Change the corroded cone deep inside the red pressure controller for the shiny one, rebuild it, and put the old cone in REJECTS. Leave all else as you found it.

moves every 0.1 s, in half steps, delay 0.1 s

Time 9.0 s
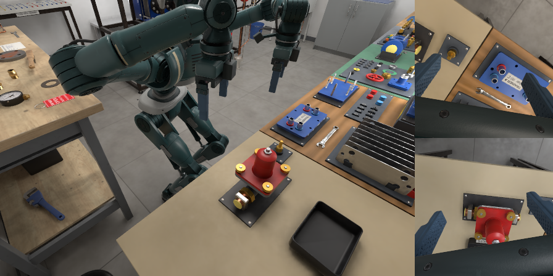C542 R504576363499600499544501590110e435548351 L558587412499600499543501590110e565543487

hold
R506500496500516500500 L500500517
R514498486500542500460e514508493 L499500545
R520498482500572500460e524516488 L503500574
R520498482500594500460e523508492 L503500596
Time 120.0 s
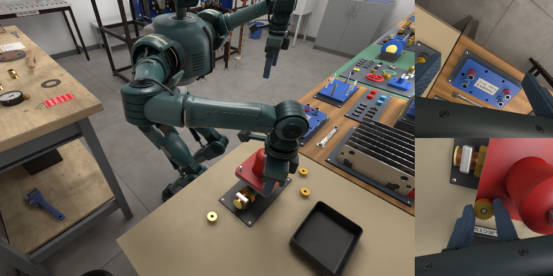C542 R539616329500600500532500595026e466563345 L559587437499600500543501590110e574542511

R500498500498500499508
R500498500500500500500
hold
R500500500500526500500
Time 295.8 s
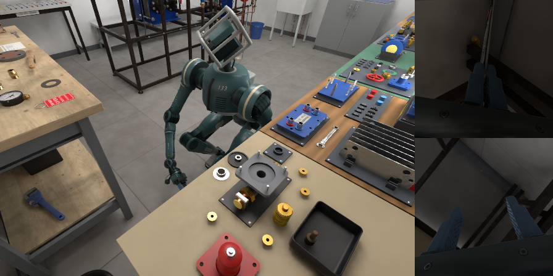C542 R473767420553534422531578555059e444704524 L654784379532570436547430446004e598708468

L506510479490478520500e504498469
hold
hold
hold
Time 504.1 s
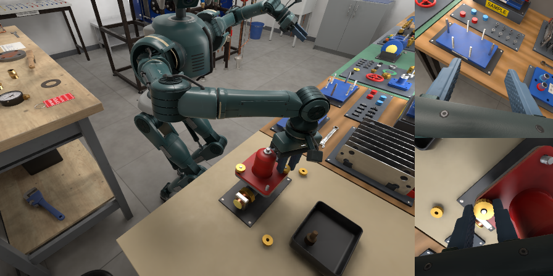C542 R555617345500600500401500484025e480563348 L617579512575555464457500410060e540575593

R500500500503624499500
R500500500502622501500
R500500500502624501500e499490502
R500500500502622501500
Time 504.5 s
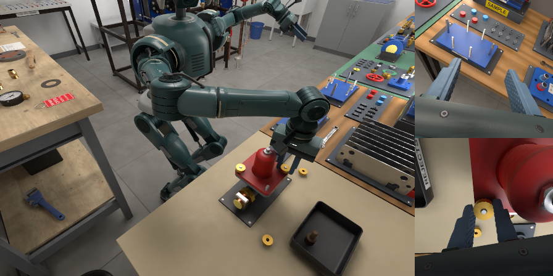C542 R555617345500600500425500566025e480562348 L617579512575555464457500410060e540575593

R500500500500616500500
R500500500500578500500
hold
R498500499502508501500
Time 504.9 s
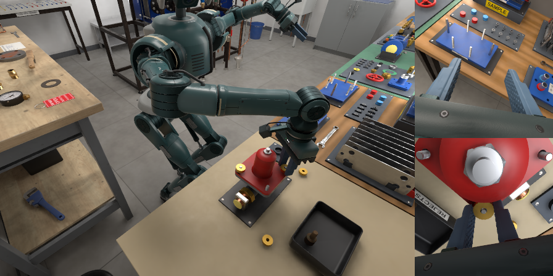C542 R555617345500600500480500598026e480560348 L617579512575555464457500410060e540575593

hold
R500500500500502500510
R500500500500502500508
hold
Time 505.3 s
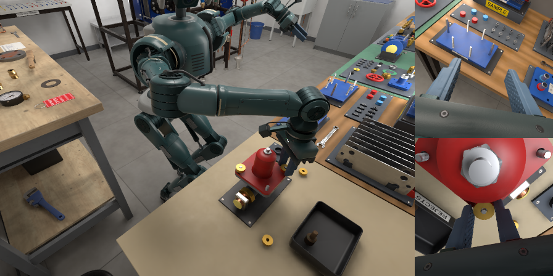C542 R555617345500600500481500598033e480560348 L617579512575555464457500410060e540575593

hold
R500496500500494500500
R501482503500470500500
R505466504500440500500
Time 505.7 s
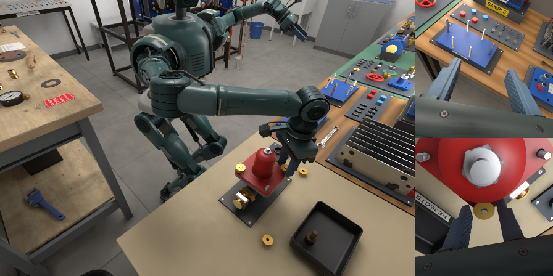C542 R555616345500600500478500598034e480560348 L617579512575555464457500410060e540575593

R519464512500410500500
R533474520498392499500
R539492526498386499500e543496517
R541504527498384499504e540500518
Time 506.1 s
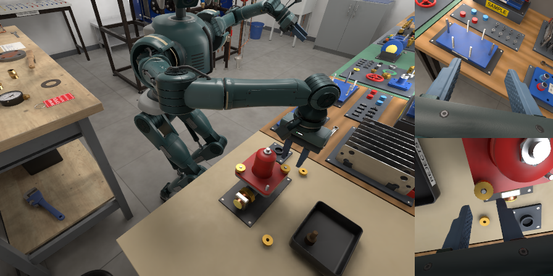C542 R560610348500600500423500564034e484559350 L617579512575555464457500410060e540575593

R543512528498382499500e542506519
R544518526498382499500e542514519
R542520525500384500500e541514521
R538522524500384500500
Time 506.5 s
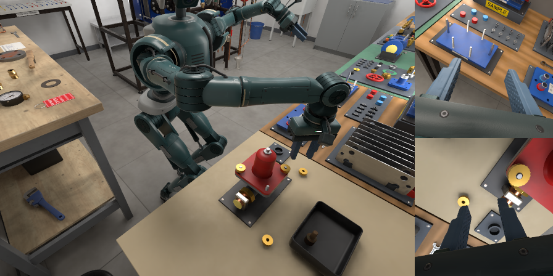C542 R569613353500600500401500484038e493560354 L617579512575555464457500410060e540575593

R536526523498382499500
R536532523499382497500
R532536521501382498500
R529540520500388500500
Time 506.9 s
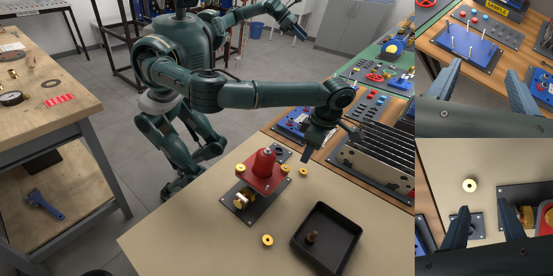C542 R576619358500600500446500416038e501564358 L617579512575555464457500410060e540575593

R524550516498416499500
R520558514499446497500
R513562510500474500500
R507552503500492500500
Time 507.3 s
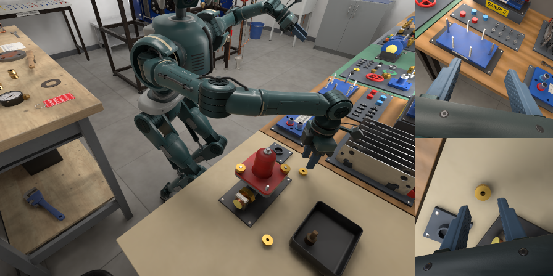C542 R581630362500600500497500400038e506570362 L617579512575555464457500410060e540575593

R502532501
hold
hold
hold
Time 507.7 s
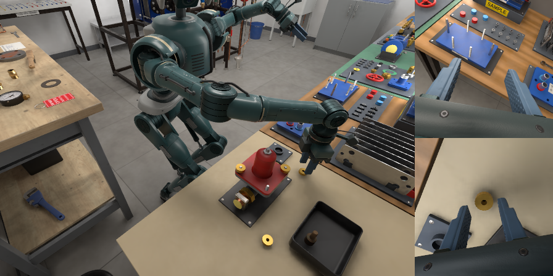C542 R582635362500600500498500400038e507573363 L617579512575555464457500410060e540575593

R500512500
R500524500
R500528500
R500522500
R500516500
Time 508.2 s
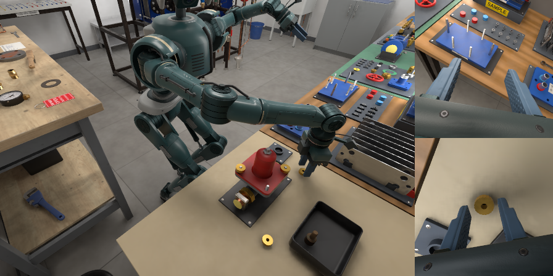C542 R582639362500600500498500400038e507575363 L617579512575555464457500410060e540575593

R500510500
R500504500
hold
R500500500500500500462
